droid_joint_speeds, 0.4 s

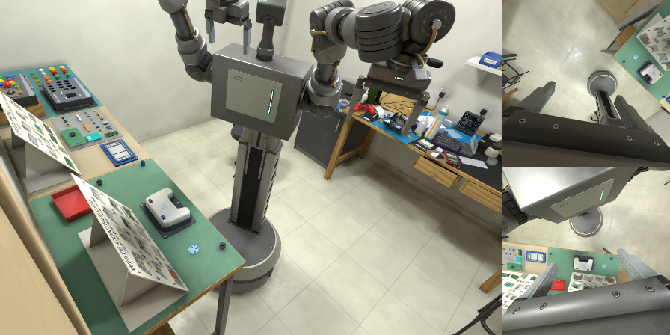R joints 153 8 -117 83 70 108 -42, 304 -37 637, -21 3 -98, 13 99 0, 110. L joints 146 -6 140 61 -80 115 69, 481 412 617, 0 0 -100, 0 -100 0, 110. Torso joints 812. Camera 1126 328 914, -74 -21 -63, -37 92 12

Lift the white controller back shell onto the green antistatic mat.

[-0.31, 0.05, -0.11, 0.16, -0.84, -0.73, -0.14, 0.00, 0.00, 0.00, 0.00, 0.00, 0.00, 0.00, 0.00, 0.00, -0.001]
